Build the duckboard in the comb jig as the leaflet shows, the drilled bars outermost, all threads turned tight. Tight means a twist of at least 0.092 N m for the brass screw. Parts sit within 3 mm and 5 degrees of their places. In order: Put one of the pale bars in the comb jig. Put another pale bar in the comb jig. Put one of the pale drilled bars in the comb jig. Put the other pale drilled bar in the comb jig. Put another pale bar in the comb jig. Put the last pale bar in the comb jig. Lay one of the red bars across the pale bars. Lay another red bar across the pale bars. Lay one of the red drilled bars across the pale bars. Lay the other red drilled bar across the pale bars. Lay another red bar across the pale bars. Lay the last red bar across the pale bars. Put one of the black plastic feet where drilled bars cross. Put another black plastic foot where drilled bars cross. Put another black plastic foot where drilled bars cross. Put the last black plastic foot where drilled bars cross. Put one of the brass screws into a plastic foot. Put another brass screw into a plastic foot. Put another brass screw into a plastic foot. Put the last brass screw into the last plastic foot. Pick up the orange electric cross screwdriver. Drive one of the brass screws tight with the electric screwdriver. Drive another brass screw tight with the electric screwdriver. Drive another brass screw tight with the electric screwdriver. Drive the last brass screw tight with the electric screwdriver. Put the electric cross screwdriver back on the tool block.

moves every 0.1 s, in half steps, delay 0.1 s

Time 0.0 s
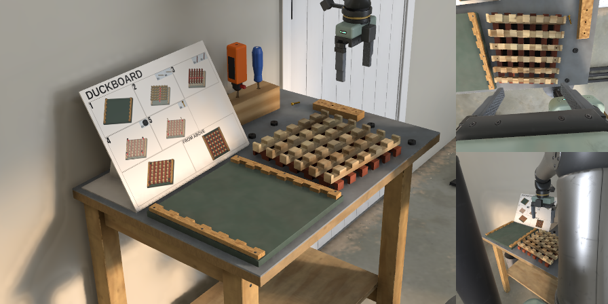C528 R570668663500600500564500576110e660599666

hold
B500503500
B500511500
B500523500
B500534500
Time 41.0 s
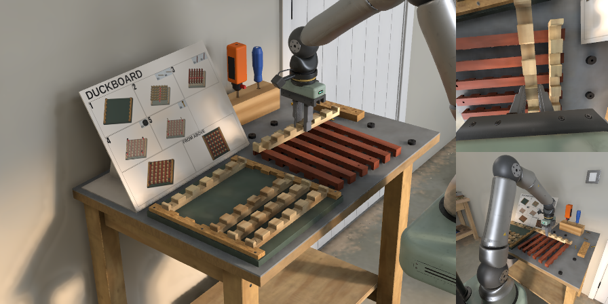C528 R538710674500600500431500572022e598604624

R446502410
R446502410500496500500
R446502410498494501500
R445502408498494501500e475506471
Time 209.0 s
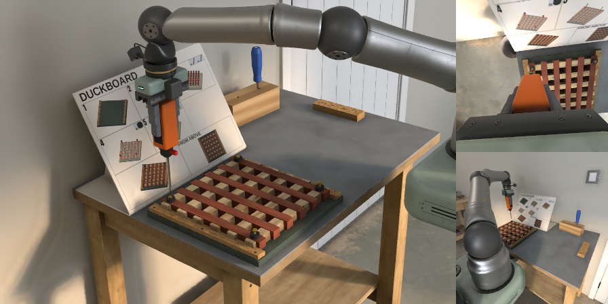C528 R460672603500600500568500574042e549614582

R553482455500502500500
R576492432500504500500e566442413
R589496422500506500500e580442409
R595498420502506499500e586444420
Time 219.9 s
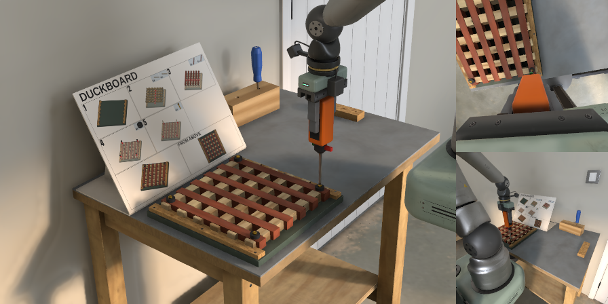C528 R544678610500600500572501570042e607567572

hold
hold
hold
R500506500500496500500
R502494499500488500500
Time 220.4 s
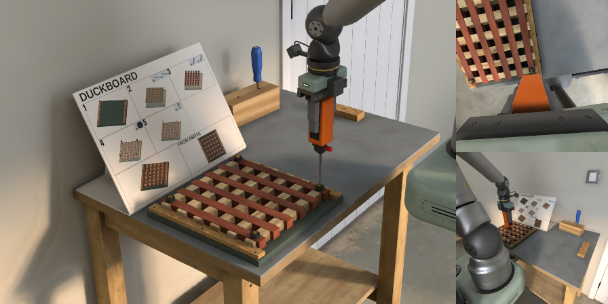C528 R544678610500600500572500570042e607567572

R502482499
R502474499
R500474500
R499474503
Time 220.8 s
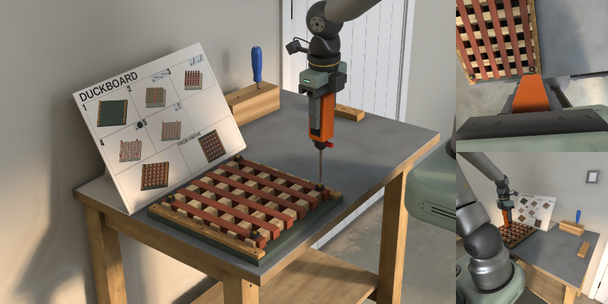C528 R544675610500600500568500573042e611565574

R495472513
R490472528
R477482559
R467494589501500502500e438512519
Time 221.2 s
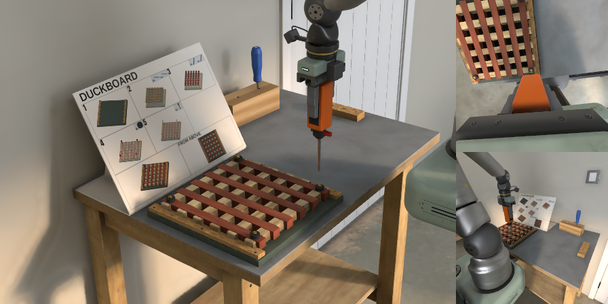C528 R543669615500600500568500573042e609565578

R460498607
R458496610503502501500
R459496612
R457498612502502504500e419532540
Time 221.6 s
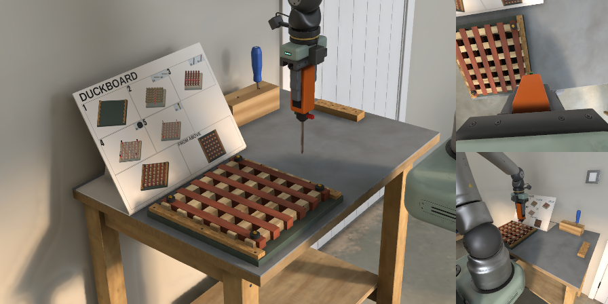C528 R534668638500600501569500573042e591570584

R458498614502502504500
R460496614503502503500
R460496614
R459496612503502503500e434546566
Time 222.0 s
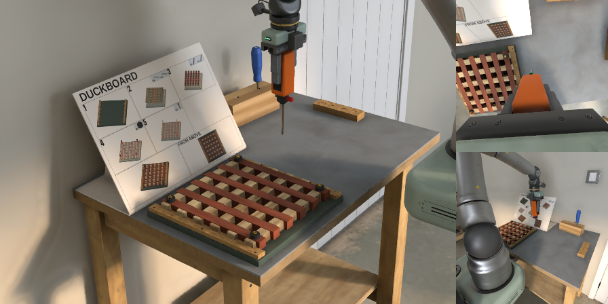C528 R525668663498600502570500572042e575578597

R457496612e438550571
R457496612501502502500e446552580
R458496614502502504500e454554588
R457496612503502503500
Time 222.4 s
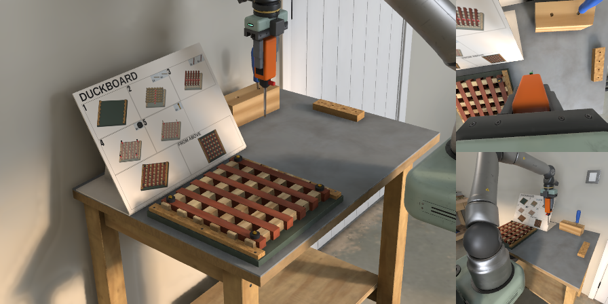C528 R515668688497600502571500571042e562590614

R457496611503502503500
R458496610
R460496607501502502500
R462498598
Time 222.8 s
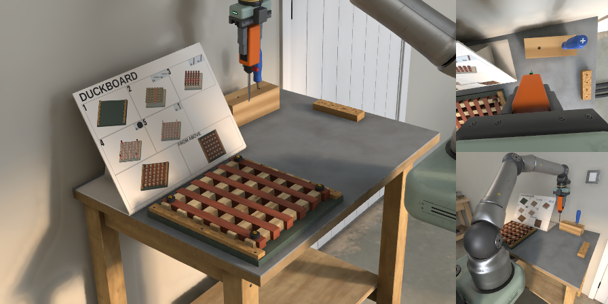C528 R506667713496600503571500570042e558605639

R474506569503502503500
R485514537
R492508512501500502500
hold
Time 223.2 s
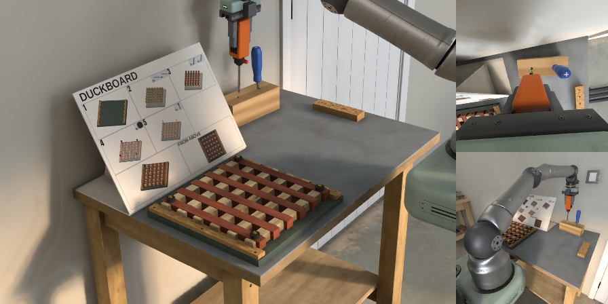C528 R502670726495600504572501569042e559616651

hold
hold
hold
hold
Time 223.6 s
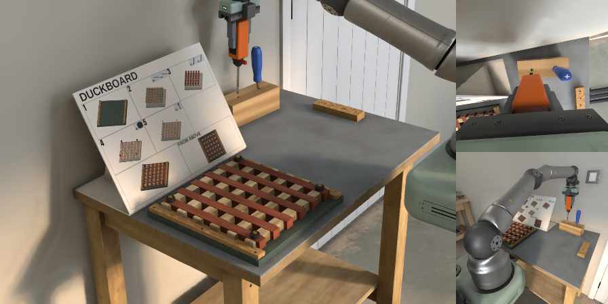C528 R501670726495600504572501570042e559616652

R497506499
R494518500499500498500
R494528502
R497534503498500496500
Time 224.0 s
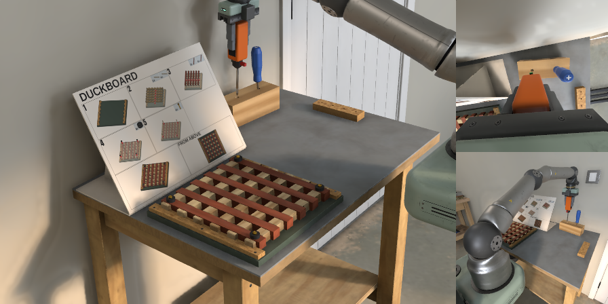C528 R501673726496600503572500569042e558618653

R496538502497500497500
R495544504497500497500
R497540503497500499500
R497536503497500499500
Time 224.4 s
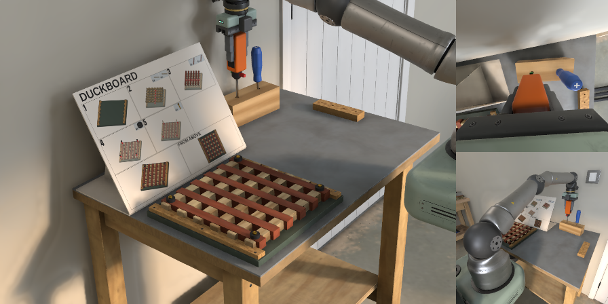C528 R500683727499600501572500569042e558625656

R496528502497500499500
R498524501
R498510501500500500500
hold
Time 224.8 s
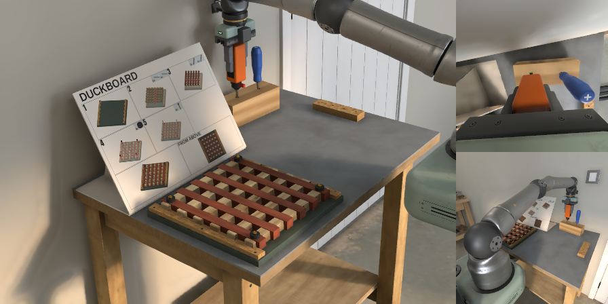C528 R499688727500600500572500569042e557628658

hold
hold
R500500500500500500524
R500498500
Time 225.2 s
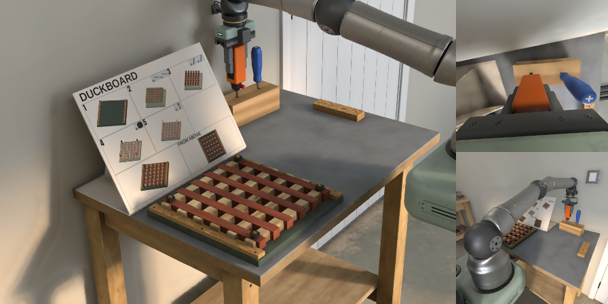C528 R499688727500600500572500569053e558629658

hold
hold
hold
hold
R506496493e490488480
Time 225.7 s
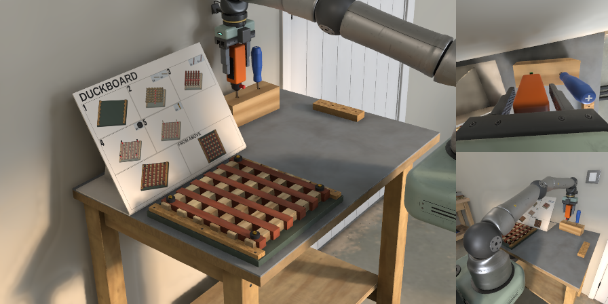C528 R499688727500600500572500569066e558629658

R518494480
R534488462
R553484446
R564482435
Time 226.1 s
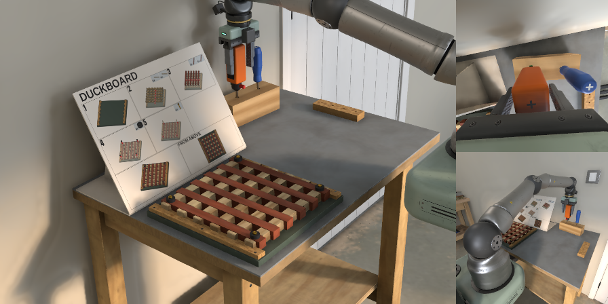C528 R505686721500600500572500569066e554615644

R565482430
R556484441e513438430
R541488457
R524494475
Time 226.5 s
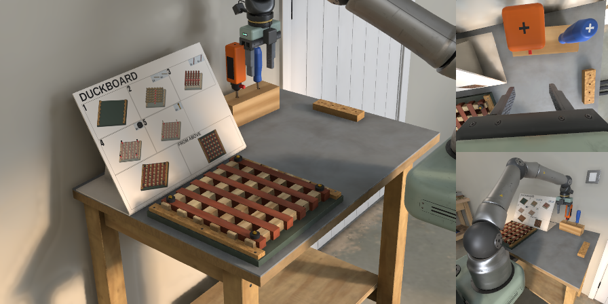C528 R518683708499600500572500569066e557600628

hold
hold
R500500500
hold
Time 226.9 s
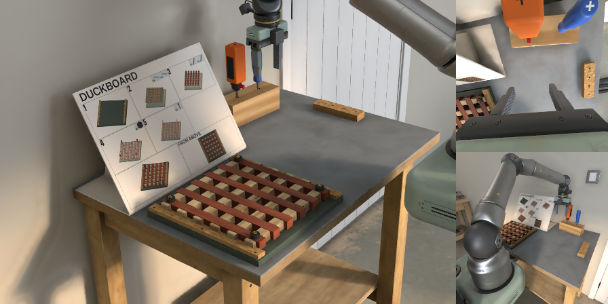C528 R520682706500600500572500569066e557599627

hold
hold
hold
hold
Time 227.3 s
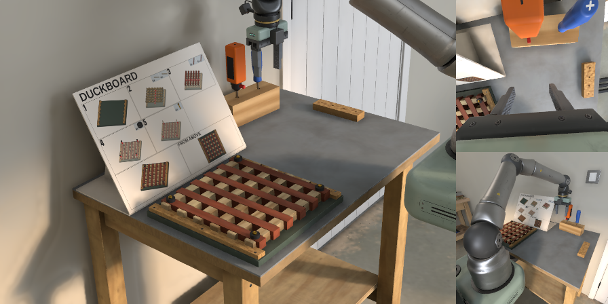C528 R520682706500600500572500569066e557599627

hold
hold
hold
hold
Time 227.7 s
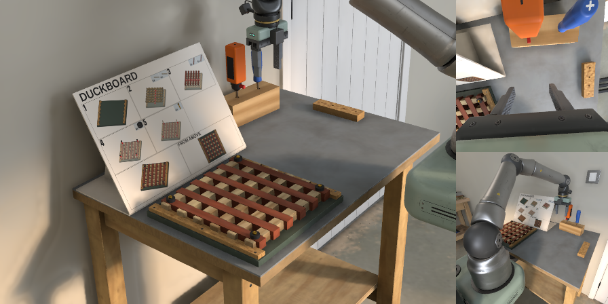C528 R520682706500600500572500569066e557599627

done
